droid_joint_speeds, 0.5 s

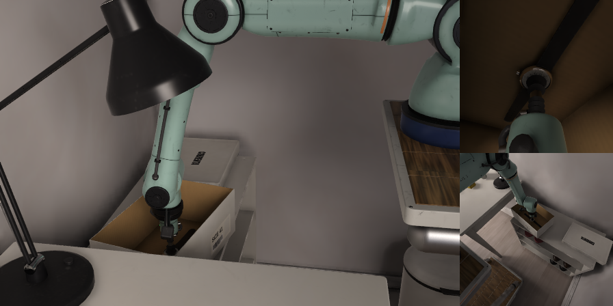R joints -2 82 1 85 -7 14 70, 809 -95 14, 0 0 -100, 87 50 0, 0. Camera 469 877 703, 18 -90 -40, -98 -19 -2

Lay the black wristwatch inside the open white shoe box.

[0.00, 0.00, 0.00, 0.00, 0.00, 0.00, 0.00, 0.00]
